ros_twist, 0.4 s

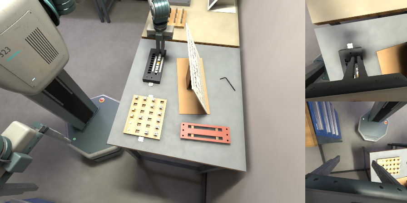R 393 -260 1074, 0 0 -100, 0 100 0, 128. L 412 440 850, 0 0 -100, 97 26 0, 11. Base. Camera 701 -162 1540, -24 38 -89, 89 44 -5

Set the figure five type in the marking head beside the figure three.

right_twist: {linear: {x: 0.000, y: 0.000, z: 0.000}, angular: {x: 0.00, y: 0.00, z: 0.00}}
right_gripper: {position: 0.128}
left_twist: {linear: {x: 0.002, y: -0.001, z: -0.001}, angular: {x: 0.00, y: 0.00, z: 0.00}}
left_gripper: {position: 0.007}
cmd_vel: {linear: {x: 0.000, y: 0.000}, angular: {z: 0.000}}
